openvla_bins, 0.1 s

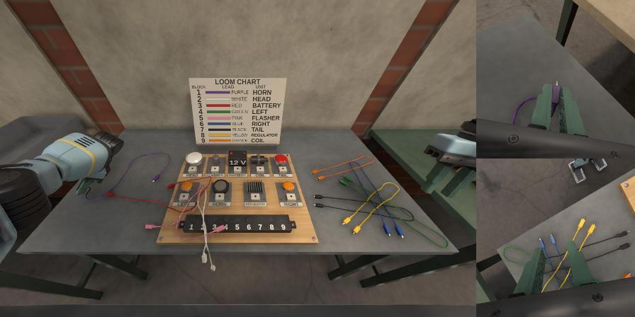R 466 71 369, -8 88 47, -96 -20 21, 30. L -582 114 589, -58 81 12, -64 -54 54, 11. Base. Head 0 45. Camera 543, 0 -71 -70

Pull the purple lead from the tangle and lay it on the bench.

128 128 128 128 128 128 69 126 135 131 127 127 131 0 128 128 128 128 128
